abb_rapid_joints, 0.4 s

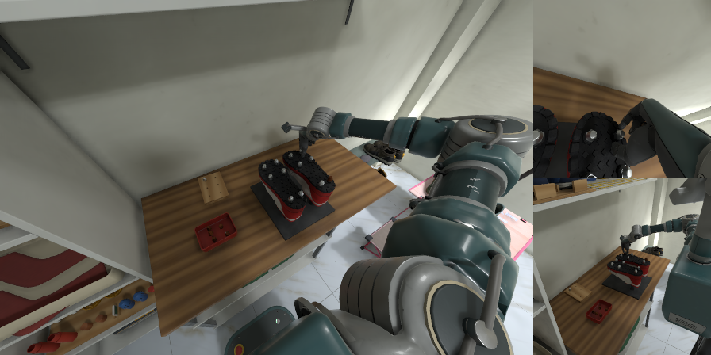R joints 106 79 -120 100 -124 54 -116, 538 -456 191, 0 0 -100, 87 -49 0, 14, tips 14 26 124, 16 67 126, 6 43 74, -10 40 66, -22 39 59. Torso joints 720. Base. Head -30 49. Camera 120 -45 678, 57 -33 -76, -50 -87 0
MoveAbsJ [105.8,79.4,-120.5,99.6,-124.2,53.8,-115.5], vmax, fine, tool0;
g_MoveTo 13.8;
Set_thumb [14.5,26.4,124.3];
Set_index [15.5,67.2,125.5];
Set_middle [6.5,43.2,73.8];
Set_ring [-9.7,40.3,66.0];
Set_little [-21.5,39.0,59.3];
Set_torso [720.1];
Set_base [0.0,0.0,0.0];
Set_head [-30.1,49.0];

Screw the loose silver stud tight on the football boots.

MoveAbsJ [105.8,80.4,-120.0,98.6,-120.5,50.0,-124.8], vmax, fine, tool0;
g_MoveTo 1.5;
Set_thumb [15.1,34.4,124.3];
Set_index [15.6,57.3,125.6];
Set_middle [6.4,43.2,73.9];
Set_ring [-9.7,40.3,65.5];
Set_little [-21.3,39.1,58.8];
Set_base [0.0,-0.1,0.0];
